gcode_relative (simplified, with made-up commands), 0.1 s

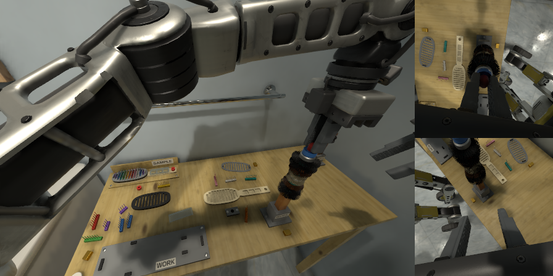R 409 -299 1035, 4 57 -82, 100 -7 0, 42. L 408 -152 1062, 0 0 -100, -97 -26 0, 14. Base. Camera 126 18 1247, 80 17 -58, 21 -98 0

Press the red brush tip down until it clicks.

T2 G91 G1 X0.0 Y0.0 Z-2.0 A0.0 B0.0 C0.0 S0.0
